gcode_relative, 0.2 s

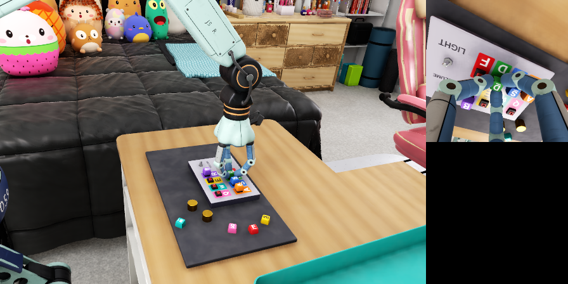R 547 -26 48, 0 -3 -100, -7 -100 3, 13, tips 0 -14 145, 14 7 145, -13 7 145. Base. Camera 240 -656 517, 33 81 -49, 94 -34 7

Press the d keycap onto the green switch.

G91 G1 X0.1 Y0.2 Z4.4 A0.0 B0.0 C0.0 S0.0
